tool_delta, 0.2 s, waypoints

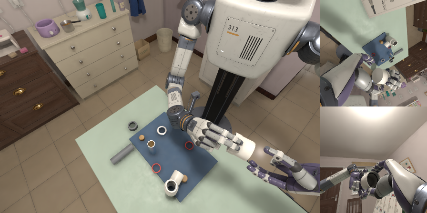R 184 410 153, 83 0 -56, -28 -87 -41, 51, tips 13 13 124, 24 78 125, 7 80 125, -10 43 56, -22 42 51. L 237 406 105, -77 10 63, -2 -99 13, 80, tips 15 1 124, 24 -94 126, 6 -94 125, -10 -40 66, -21 -39 59. Base. Camera 1529, -3 83 56, 100 4 0

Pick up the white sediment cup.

R501501510500500500485t505541487i498479495m500480494r500500500l501499501 L492497486492507493501t500500500i500500500m500501500r499500500l500500500 B500500500
